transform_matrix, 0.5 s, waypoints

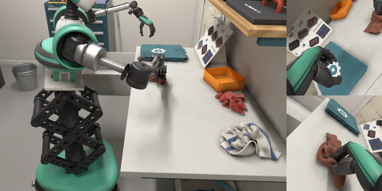R 512 15 824, 4 9 -99, 46 88 10, 7, tips 15 37 126, 21 61 126, 4 56 127, -13 48 122, -28 49 109. L 564 404 974, 0 0 -100, -79 61 0, 45, tips 15 -16 124, 21 -77 125, 4 -77 125, -12 -77 121, -28 -80 109. Base. Camera 30 -1280 1520, 25 82 -51, 96 -28 2
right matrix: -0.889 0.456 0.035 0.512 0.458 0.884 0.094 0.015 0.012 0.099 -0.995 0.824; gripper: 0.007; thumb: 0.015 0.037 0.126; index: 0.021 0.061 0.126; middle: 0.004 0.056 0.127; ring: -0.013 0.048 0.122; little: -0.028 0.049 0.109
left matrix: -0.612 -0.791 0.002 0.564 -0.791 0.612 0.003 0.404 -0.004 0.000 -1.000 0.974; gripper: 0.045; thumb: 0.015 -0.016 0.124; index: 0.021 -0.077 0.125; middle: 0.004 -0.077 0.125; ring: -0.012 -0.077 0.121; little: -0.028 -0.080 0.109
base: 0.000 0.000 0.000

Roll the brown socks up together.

right matrix: -0.933 0.356 -0.041 0.531 0.358 0.932 -0.062 0.050 0.016 -0.073 -0.997 0.888; gripper: 0.000; thumb: 0.015 0.042 0.125; index: 0.021 0.050 0.125; middle: 0.004 0.055 0.125; ring: -0.013 0.047 0.122
left matrix: -0.612 -0.791 0.001 0.564 -0.791 0.612 0.003 0.404 -0.003 0.001 -1.000 0.973; gripper: 0.046; thumb: 0.015 -0.017 0.125; index: 0.021 -0.078 0.125; middle: 0.004 -0.078 0.125; little: -0.027 -0.080 0.109
